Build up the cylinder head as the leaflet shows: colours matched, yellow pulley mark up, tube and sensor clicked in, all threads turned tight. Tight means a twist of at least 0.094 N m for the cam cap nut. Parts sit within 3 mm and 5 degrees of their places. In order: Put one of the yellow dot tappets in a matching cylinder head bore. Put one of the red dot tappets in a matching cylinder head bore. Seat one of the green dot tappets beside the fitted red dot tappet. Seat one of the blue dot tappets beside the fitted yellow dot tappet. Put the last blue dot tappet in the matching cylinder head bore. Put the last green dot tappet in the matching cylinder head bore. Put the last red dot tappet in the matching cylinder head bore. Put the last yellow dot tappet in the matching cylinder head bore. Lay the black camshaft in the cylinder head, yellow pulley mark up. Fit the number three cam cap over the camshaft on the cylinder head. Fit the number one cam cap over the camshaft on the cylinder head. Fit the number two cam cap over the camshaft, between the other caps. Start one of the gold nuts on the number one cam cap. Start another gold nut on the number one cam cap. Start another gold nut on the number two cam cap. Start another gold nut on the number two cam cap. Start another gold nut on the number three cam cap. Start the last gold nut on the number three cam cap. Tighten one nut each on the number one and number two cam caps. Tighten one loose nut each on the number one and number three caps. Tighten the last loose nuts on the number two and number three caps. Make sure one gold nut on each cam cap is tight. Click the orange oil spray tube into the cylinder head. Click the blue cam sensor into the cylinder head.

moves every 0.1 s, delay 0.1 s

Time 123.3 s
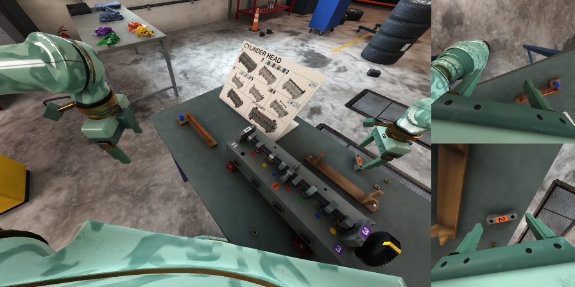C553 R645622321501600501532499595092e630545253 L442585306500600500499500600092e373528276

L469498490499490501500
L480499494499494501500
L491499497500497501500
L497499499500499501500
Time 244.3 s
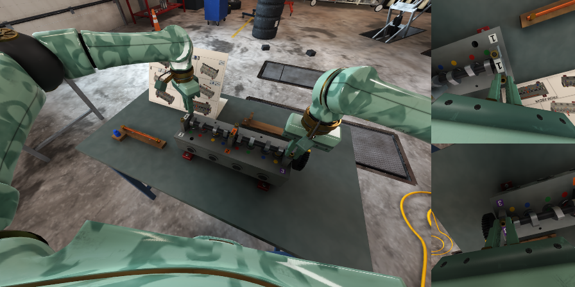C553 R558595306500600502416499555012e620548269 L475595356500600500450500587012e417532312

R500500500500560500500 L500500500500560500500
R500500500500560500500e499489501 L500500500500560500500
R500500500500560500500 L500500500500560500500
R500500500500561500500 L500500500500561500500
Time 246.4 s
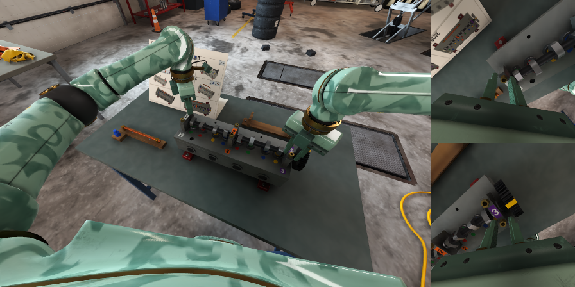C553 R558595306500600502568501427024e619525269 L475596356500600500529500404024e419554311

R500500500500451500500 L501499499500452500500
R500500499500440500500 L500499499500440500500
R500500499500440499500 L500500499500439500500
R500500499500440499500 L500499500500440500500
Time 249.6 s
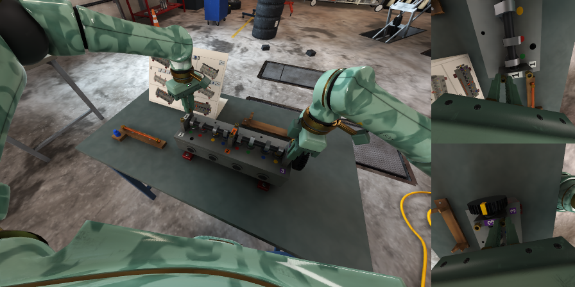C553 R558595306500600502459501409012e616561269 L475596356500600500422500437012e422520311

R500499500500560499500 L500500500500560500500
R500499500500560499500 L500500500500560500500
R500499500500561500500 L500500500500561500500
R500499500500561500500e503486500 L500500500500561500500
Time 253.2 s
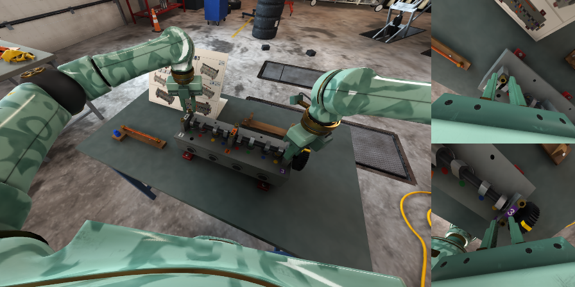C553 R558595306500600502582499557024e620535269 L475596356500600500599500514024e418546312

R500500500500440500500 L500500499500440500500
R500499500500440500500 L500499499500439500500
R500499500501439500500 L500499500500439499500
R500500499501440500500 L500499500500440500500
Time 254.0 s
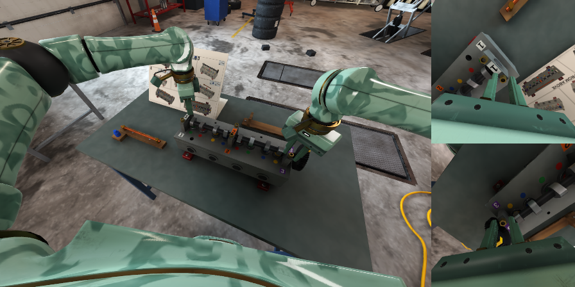C553 R558595306500600502429499570024e620546269 L475596356500600500468500595024e418534312

R500500500501439500500 L500499500500440500500
R500499499500439499500 L500499500500440500500
R499499499500440499500 L500499500500440500500
R500500500500440500500 L500499499500440500500
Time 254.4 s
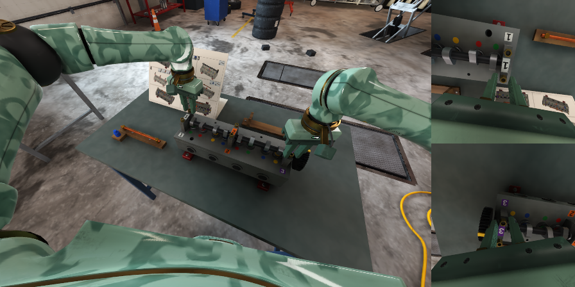C553 R558595306500600502400500491024e619552269 L475596356500600500407500537024e419528312

R500500500500440500500e495519499 L500499499500440500500
R500500499500439500500 L500499499500439500500
R499500499500444500500 L499499500501444500500e507483498
R500500500500464500500 L499500499501464500500
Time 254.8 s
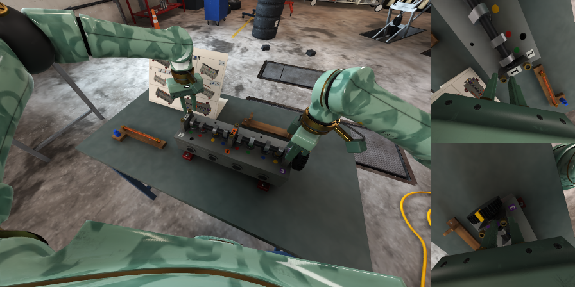C553 R558595306500600502443501418024e617560269 L475596356500600499412499453024e421522312

R500500500500486500500 L500499499500486500500
hold
L500500500500500500500
hold
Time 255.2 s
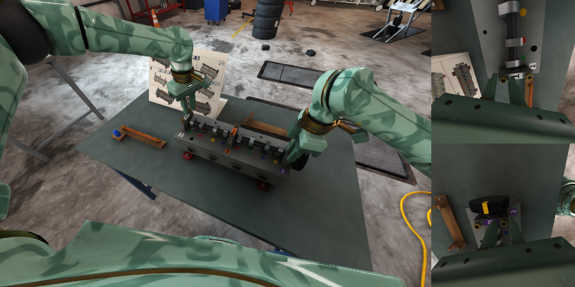C553 R558595306500600502472502404024e616562269 L475596356500600499431499427024e423519311

hold
hold
R500499499500500500476 L500499499500500500476
hold
hold
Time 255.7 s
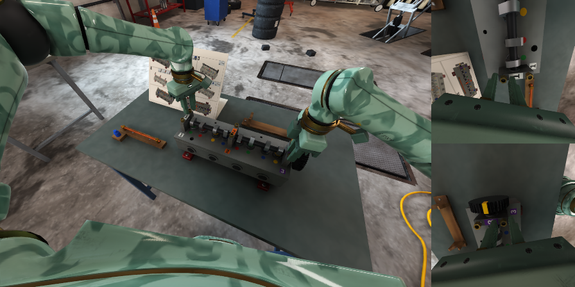C553 R558595306500600502471502404016e616562269 L475596356500600500431500427023e423519311

L500499500
R500500500501504500500 L500499500500504499500
R500500500501524500500 L500499500500524499500
R500500500500546500500 L500499500500547500500
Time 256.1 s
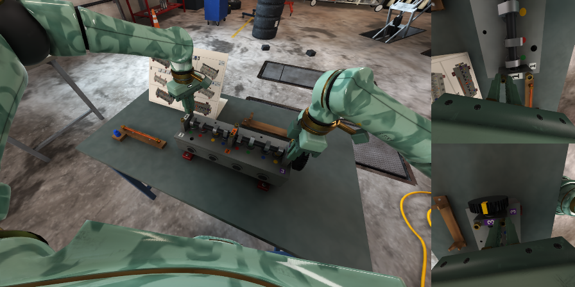C553 R558595306500600502470502405012e616562269 L475596356500600499430500428012e422519311

R500500500500558500500 L500499500500558500500
R500500500500560500500e504485501 L500499500500560500500
R500500500500561500500 L500499500500561500500
R500500500500560500500 L500499500500560500500
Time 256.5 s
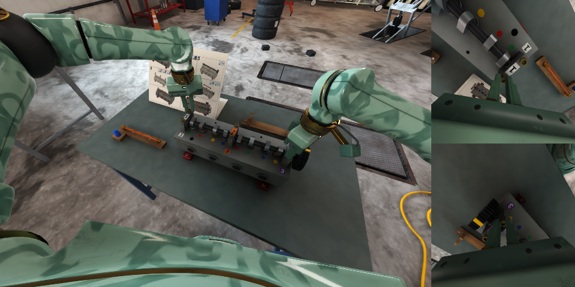C553 R558595306500600502413501451012e618556269 L475596356500600500400500496012e420525312

R500500500500560500500 L500499500500560500500e497512501
R500500500500561500500 L500499500500561500500
R500500500500562500500 L501499500500561500500
R500500500500560500500e502488500 L501499500500560500500
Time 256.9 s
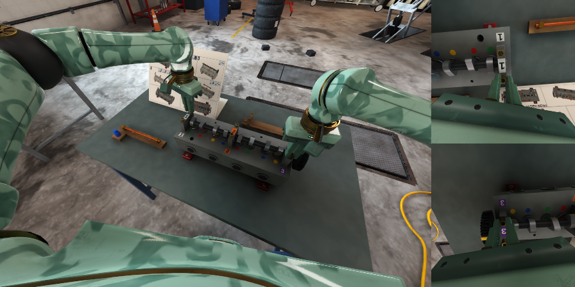C553 R558595306500600502406500535012e620549269 L475596356500600500433500574012e418531312

R500500500500560500500 L501499500500560500500
R500500500500560500500 L500499500500560500500
R500500500500561500500 L500499500500561500500
R500500500500560500500 L501499500500560500500
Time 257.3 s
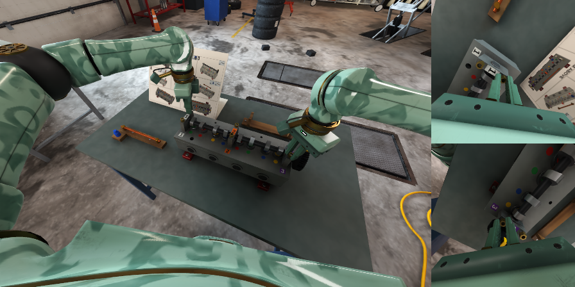C553 R558595306500600502467498594012e620543269 L475596356500600500513500599012e417537312

R500500500500560500500 L501499500500560500500
R501500500500560500500 L500499500500560500500
R501500500500561500500e501490499 L500499500500561500500
R501500500501560500500 L500500499500560500500
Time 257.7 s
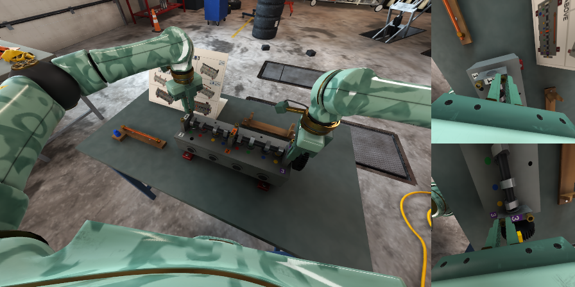C553 R558595306500600501551499586012e620537269 L475596356500600500584500554012e417543312

R501500500501561500500 L500500499500560500500
R501500500500560500500 L500500499500560501500
R501500500500560500500 L500500499500561501500
R501500500500561500500 L500500499500561500500
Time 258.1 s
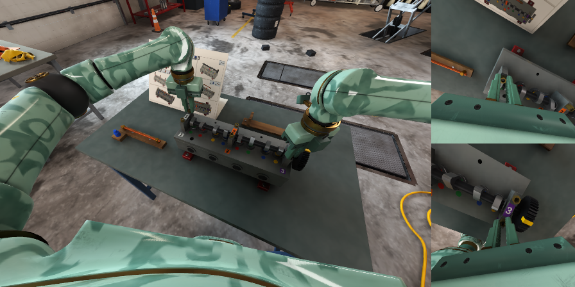C553 R558595306500600502596500527012e620532269 L475596356500600500598499481012e418549312

R501500500500560500500 L500500499500560500500
R501500500500557500500 L500500500500557500500
R501500500500536499500 L500499500500536500500
R501500500500514499512 L499499500500513500512
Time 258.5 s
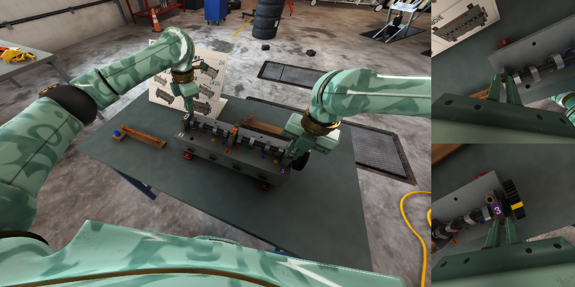C553 R558595306500600502577502436012e619526269 L476596356500600500540500408012e420555311

hold
R501499500 L500500499
R500499499500499500500 L501500499500500500500
R500499499500495500500 L500500499500496500500
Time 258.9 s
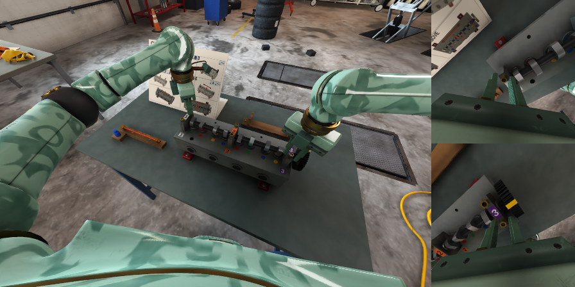C553 R558595306500600502568501427024e618525269 L475596356501600500529500404024e419555311

R500500499500476500500 L500499499500477500500
R500500500500455500500 L500499499500456500500
R499499500500445500500 L500499500500445500500
R499500499500443500500 L500499500500442500500
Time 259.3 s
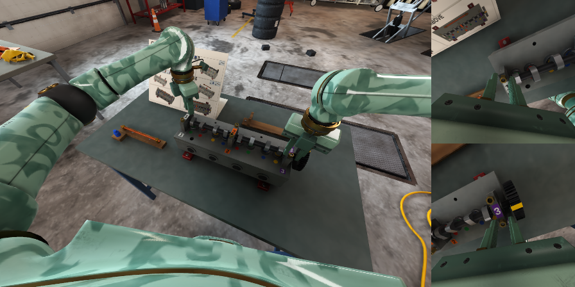C553 R558595306500600502588501453024e619527269 L475596356500600500557500418024e419553311

R500500499500442500500 L500500499500442500500
R500500499500442500500 L500500499500442500500
R500499500500441500500 L500499500500442500500
R500499500500442500500 L500499500500442500500
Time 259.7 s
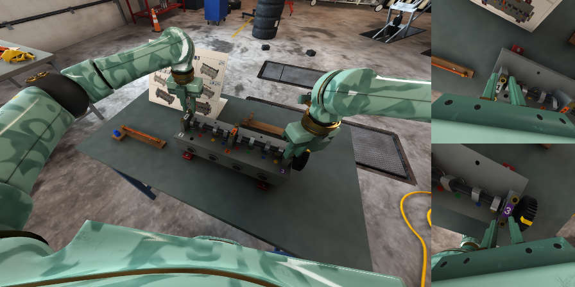C553 R558595306500600502594499533024e620533269 L475596356500600500599500487024e418548312

R500500500500442500500 L500499499500442500500
R499500499500442500500e499516501 L500499499500442500500
R499500499500442500500 L500499500501442500500
R500500499501442500500 L500500500501442500500
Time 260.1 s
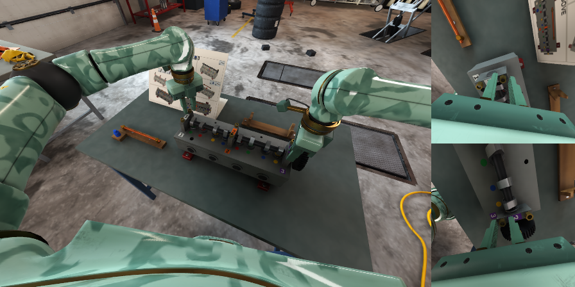C553 R558595306500600501538499592024e620538269 L475596356500600499576501565024e417542312

R500500500501442500500 L500500499500442499500e501484501
R500500500500442500500 L500499499500442499500
R500500499500442499500 L500498499500442500500
R500499499500441500500 L500499499500442500500
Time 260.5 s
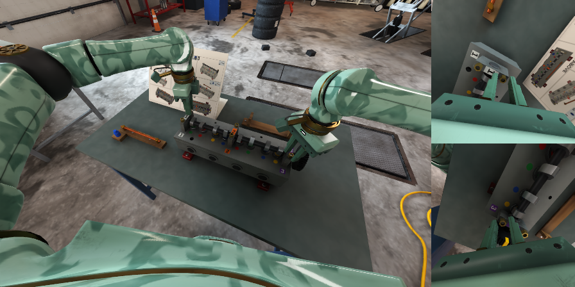C553 R558595306500600502457498590024e620544269 L475596356500600500503500600024e417536312

R500499499501441500500 L500499500500441500500
R500500500501443500500 L500500499500442500500
R499500500500442500500 L500499500500442500500
R499500500500446500500e496516500 L500499500500447499500
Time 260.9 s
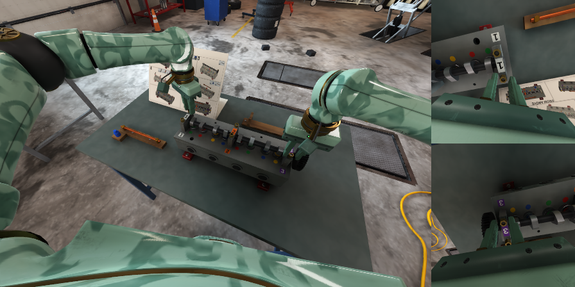C553 R558595306500600502404499528024e620550269 L475596356500600500427500568024e418531312

R500500499500465500500 L500499500500465499500
R500500499500486500476 L500499499500486500476
hold
hold
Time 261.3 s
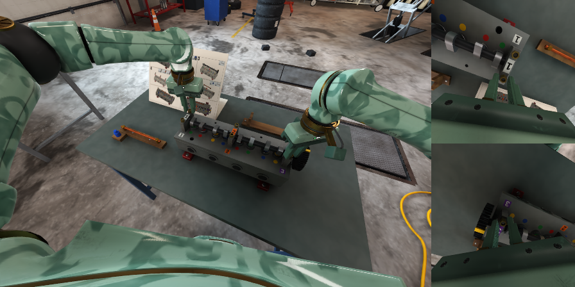C553 R558596306500600501403500476012e619554269 L475597356500600500403500523012e419528312

hold
R500499500501504500500 L500500499500504500500
R500499500501523500500 L500500499500523500500
R500499500500544500500 L500500499500545500500
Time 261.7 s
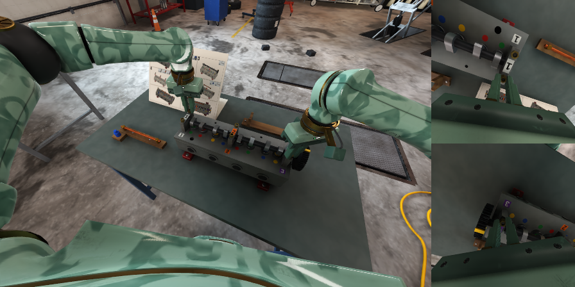C553 R558596306500600502402500481012e619554269 L475597356500600500404500528012e419528312

R500499500500555500500 L500500499500556500500
R500499500500558500500 L500500499500559500500
R500499500500558500500 L500500499500559500500
R500499500500558500500e501489501 L500500499500559500500e498511500
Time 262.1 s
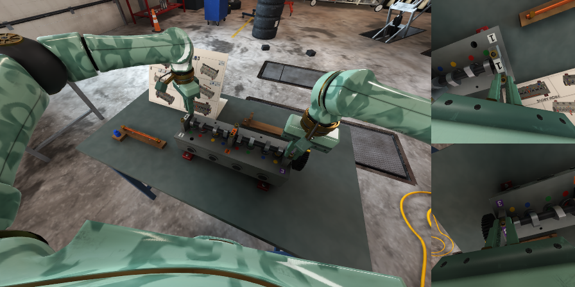C553 R558596306500600502412499547012e620548269 L475597356500600500443500582012e418533312

R500499500500557500500 L500500500500558500500
R500499500500557500500 L499500500500559500500
R500499500500557500500 L499500500500558500500
R500499500500557500500 L499500500500557501500
